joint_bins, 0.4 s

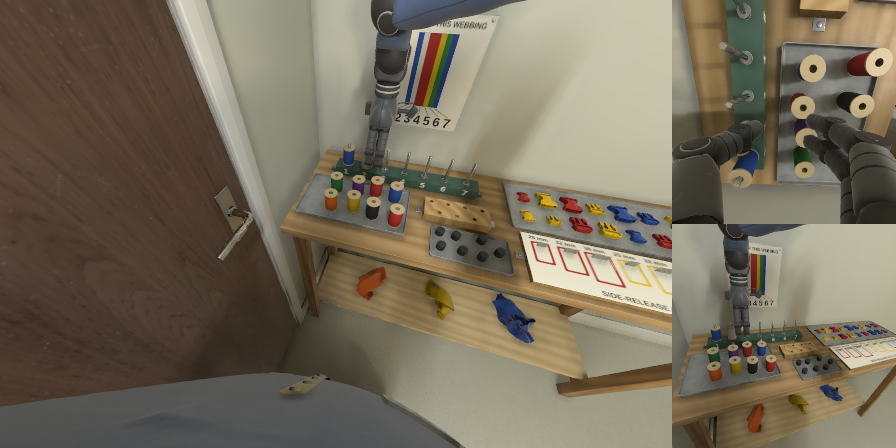R joints 122 9 -118 94 -65 30 -5, 773 74 132, 0 0 -100, -100 3 0, 54, tips 0 -39 177, 15 37 178, -15 37 178. Torso joints 588. Base. Camera 132 19 541, 63 18 -76, 28 -96 0

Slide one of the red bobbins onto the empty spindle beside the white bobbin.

124 135 129 145 131 116 136 90 128 128 128 128 128 128 128 128 128 128 128 128 128
